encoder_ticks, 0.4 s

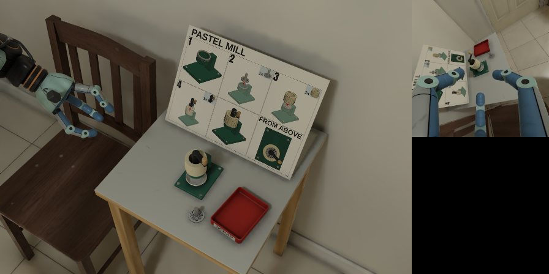R joints -43 12 102 -61 82 -75, 437 135 276, 43 -67 -60, -58 30 -76, 57, tips 0 -41 146, 29 17 146, -29 17 146. Torso joints 155. Base. Camera 136 -567 1128, 42 46 -79, 74 -67 0
1555,2180,3213,1358,2979,1194,57,0,-41,146,29,17,146,-29,17,146,155,0,0,2048

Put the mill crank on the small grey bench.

1674,2234,3061,1506,2981,1325,60,0,-38,146,33,19,146,-33,19,146,155,0,0,2048
